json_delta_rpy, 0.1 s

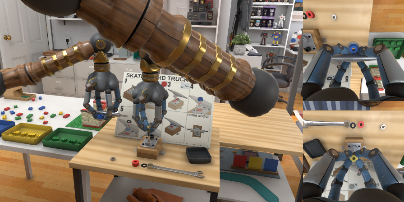R 586 -214 124, 1 0 -100, 68 73 0, 20, tips 0 -17 179, 19 0 178, 0 22 179, -21 0 179. L 612 -12 138, 0 0 -100, -73 68 0, 40, tips 0 30 179, 31 -1 178, 0 -30 179, -29 0 179. Base. Camera -274 -456 543, 91 25 -34, 27 -96 2

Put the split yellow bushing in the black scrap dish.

{"right": {"position": {"x": 2.4, "y": -17.4, "z": 2.9}, "rotation": {"roll": 0.0, "pitch": -0.1, "yaw": 1.5}, "grip": 0.03, "thumb": {"thumb_x": 0.0, "thumb_y": 0.1, "thumb_z": -1.1}, "index": {"index_x": -1.3, "index_y": -0.5, "index_z": -1.4}, "middle": {"middle_x": -0.3, "middle_y": -0.9, "middle_z": -0.9}, "ring": {"ring_x": 0.9, "ring_y": 0.0, "ring_z": -0.9}}, "left": {"grip": 0.13}}
